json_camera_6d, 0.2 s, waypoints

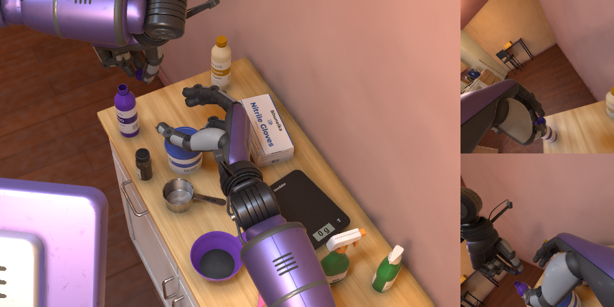R -119 -95 1505, -82 -28 50, 54 -68 51, 84, tips 26 27 217, 41 137 220, 11 137 219, -17 70 116, -37 69 104. L -223 -207 1588, -1 58 82, 73 56 -39, 18, tips 26 -59 217, 42 -104 219, 11 -103 218, -18 -75 98, -39 -73 89. Camera 1388, 2 -59 -81
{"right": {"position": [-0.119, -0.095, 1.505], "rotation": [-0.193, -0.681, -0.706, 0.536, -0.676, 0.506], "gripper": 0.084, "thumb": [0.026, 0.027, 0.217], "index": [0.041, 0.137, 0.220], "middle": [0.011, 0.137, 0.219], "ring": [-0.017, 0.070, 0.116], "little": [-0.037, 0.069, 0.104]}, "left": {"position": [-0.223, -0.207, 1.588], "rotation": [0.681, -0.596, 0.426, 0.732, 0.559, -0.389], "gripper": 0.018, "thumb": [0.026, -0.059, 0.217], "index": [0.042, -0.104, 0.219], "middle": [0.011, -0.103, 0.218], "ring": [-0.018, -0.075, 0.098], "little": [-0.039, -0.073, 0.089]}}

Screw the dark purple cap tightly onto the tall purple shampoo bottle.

{"right": {"position": [-0.119, -0.095, 1.505], "rotation": [-0.194, -0.682, -0.705, 0.538, -0.675, 0.505], "gripper": 0.085, "thumb": [0.026, 0.026, 0.217], "index": [0.042, 0.137, 0.219], "middle": [0.011, 0.137, 0.219], "ring": [-0.017, 0.070, 0.116], "little": [-0.037, 0.069, 0.104]}, "left": {"position": [-0.251, -0.209, 1.568], "rotation": [0.586, -0.645, 0.490, 0.810, 0.487, -0.328], "gripper": 0.003, "thumb": [0.027, -0.068, 0.215], "index": [0.041, -0.099, 0.217], "middle": [0.011, -0.100, 0.217], "ring": [-0.018, -0.075, 0.098], "little": [-0.038, -0.073, 0.089]}}
